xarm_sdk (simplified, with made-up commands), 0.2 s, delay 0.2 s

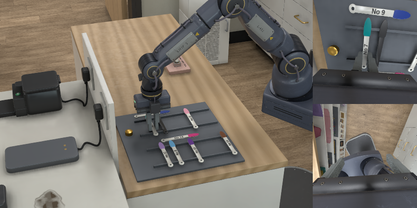R 251 -169 281, 0 0 -100, -31 -95 0, 110. L 309 623 28, 0 -1 -100, -55 -84 0, 11. Base. Camera -666 1672 1000, 57 -63 -53, -75 -66 -2
right.set_servo_cartesian([251.2, -168.6, 281.1, -179.9, 0.2, -17.8])
right.set_gripper_position(850)
left.set_servo_cartesian([308.9, 622.9, 28.1, 179.8, -0.3, -33.0])
left.set_gripper_position(87)
base.move(0.0, 0.0, 0.0)

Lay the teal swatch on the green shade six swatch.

right.set_servo_cartesian([251.0, -168.5, 281.1, -179.9, 0.2, -17.8])
left.set_servo_cartesian([327.0, 594.4, 65.1, 179.8, -0.3, -33.0])
left.set_gripper_position(64)
